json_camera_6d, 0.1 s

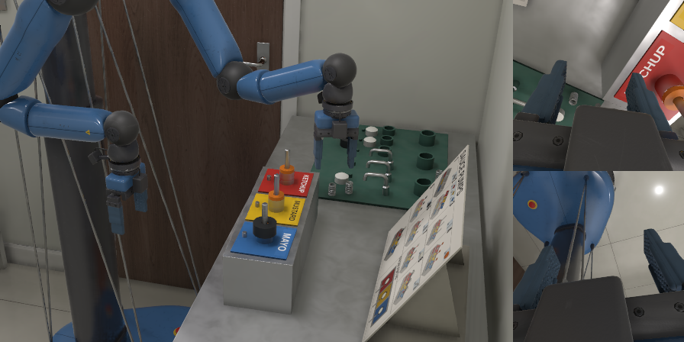R -290 105 1572, -1 88 47, -35 44 -83, 94. L 183 -21 1611, 0 90 43, -100 3 -7, 67. Base. Camera 925, 1 -88 -47
{"right": {"position": [-0.290, 0.105, 1.572], "rotation": [0.936, 0.171, -0.309, -0.353, 0.435, -0.828], "gripper": 0.094}, "left": {"position": [0.183, -0.021, 1.611], "rotation": [0.079, 0.425, -0.902, -0.997, 0.029, -0.073], "gripper": 0.067}, "base": [0.000, 0.000, 0.000]}

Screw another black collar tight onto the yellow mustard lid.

{"right": {"position": [-0.291, 0.106, 1.572], "rotation": [0.936, 0.171, -0.309, -0.353, 0.435, -0.828], "gripper": 0.094}, "left": {"position": [0.200, -0.034, 1.659], "rotation": [0.221, 0.420, -0.880, -0.975, 0.095, -0.200], "gripper": 0.067}, "base": [0.000, 0.000, 0.000]}
